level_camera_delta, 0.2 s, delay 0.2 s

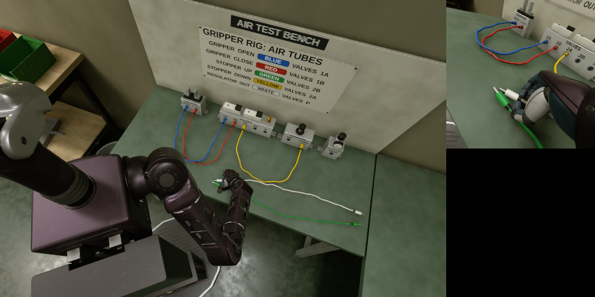R 6 1048 382, -34 94 0, 0 0 100, 4, tips 16 26 90, 15 50 92, 5 37 62, -9 34 56, -18 33 50. Base. Camera 1046, 1 89 46, 100 -1 0

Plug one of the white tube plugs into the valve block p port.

R499502501501500500496t499504500i501492500m500500500r500500499l500500500 B500500500
